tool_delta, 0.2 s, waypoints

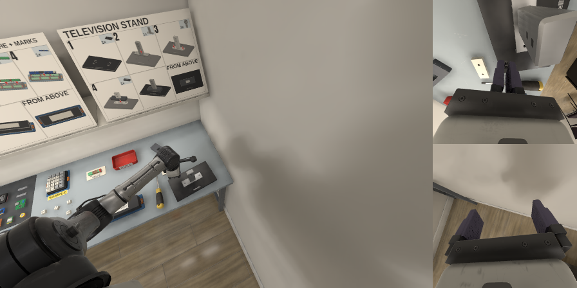R 245 794 -262, 48 63 60, 76 5 -65, 94. L -201 792 353, 1 100 0, 15 0 -99, 8. Base. Head 40 56. Camera 863, 0 83 56, 100 0 0

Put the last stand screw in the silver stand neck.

R500500500 L501510506500499467492 B500500500 E500500
